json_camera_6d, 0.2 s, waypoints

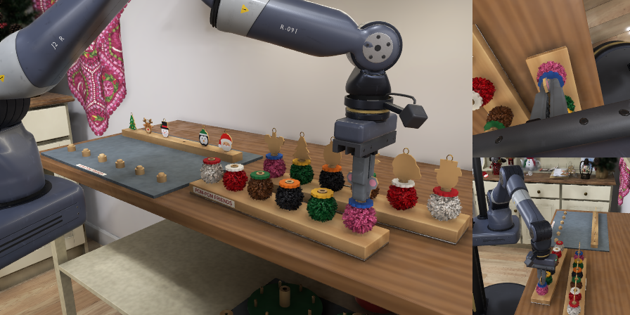R 200 54 673, 2 96 29, -71 22 -67, 2. Base. Camera 348, -3 -96 -29
{"arm": {"position": [0.200, 0.054, 0.673], "rotation": [0.706, 0.196, -0.681, -0.708, 0.218, -0.672], "gripper": 0.002}, "base": [0.000, 0.000, 0.000]}

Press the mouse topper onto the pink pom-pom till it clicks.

{"arm": {"position": [0.200, 0.057, 0.674], "rotation": [0.706, 0.196, -0.681, -0.708, 0.218, -0.672], "gripper": 0.000}, "base": [0.000, 0.000, 0.000]}
